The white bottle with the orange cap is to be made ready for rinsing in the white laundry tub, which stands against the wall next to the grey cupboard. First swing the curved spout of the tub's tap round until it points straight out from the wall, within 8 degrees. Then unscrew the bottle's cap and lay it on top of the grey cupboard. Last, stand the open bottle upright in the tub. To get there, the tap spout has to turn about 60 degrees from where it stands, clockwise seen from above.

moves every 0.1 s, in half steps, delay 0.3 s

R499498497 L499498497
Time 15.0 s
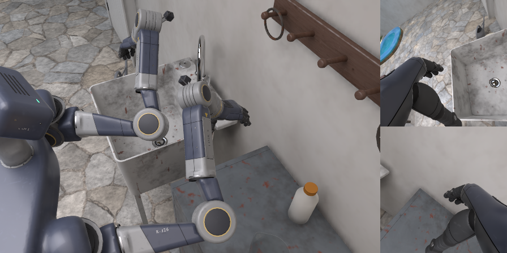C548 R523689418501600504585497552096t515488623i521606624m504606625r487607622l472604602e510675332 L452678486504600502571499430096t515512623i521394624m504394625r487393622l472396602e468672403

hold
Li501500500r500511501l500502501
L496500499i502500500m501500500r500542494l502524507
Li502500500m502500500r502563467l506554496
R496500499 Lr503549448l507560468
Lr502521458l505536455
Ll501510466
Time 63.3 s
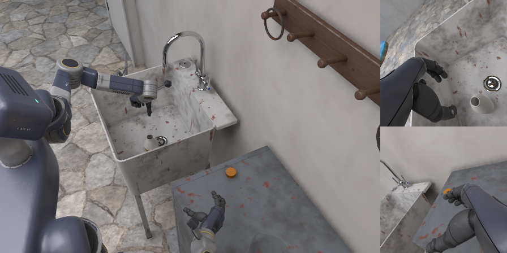C548 R504745382457545578587496550094t515493624i521601625m504601625r487602622l472601604e486698258 L441766513500600500558500418058t515490624i524417626m506417626r490460566l479461560e385685479

hold
hold
hold
hold
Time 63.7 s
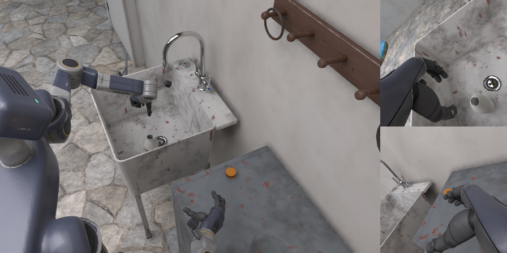C548 R504745382457545578587496550094t515493624i521601625m504601625r487602622l472601604e486698258 L441766513500600500558500418058t515490624i524417626m506417626r490460566l479461560e385685479

hold
hold
hold
hold
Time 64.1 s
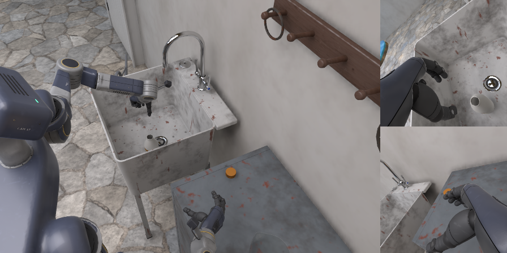C548 R504745382457545578587496550094t515493624i521601625m504601625r487602622l472601604e486698258 L441766513500600500558500418058t515490624i524417626m506417626r490460566l479461560e385685479

done
